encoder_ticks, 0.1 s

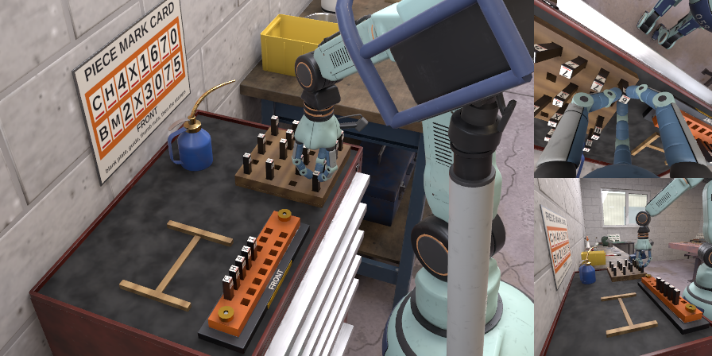R joints 29 -3 125 5 51 -123, 288 -163 79, 0 0 -100, -1 100 0, 10, tips 0 -11 146, 13 6 147, -13 6 147. Torso joints 266. Base. Camera -55 838 933, 32 -70 -64, -92 -40 -2
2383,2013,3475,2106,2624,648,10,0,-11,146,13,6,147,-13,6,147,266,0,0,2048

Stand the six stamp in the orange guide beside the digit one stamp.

2384,2002,3467,2105,2641,649,0,0,-7,144,3,3,142,-2,3,142,266,0,0,2048
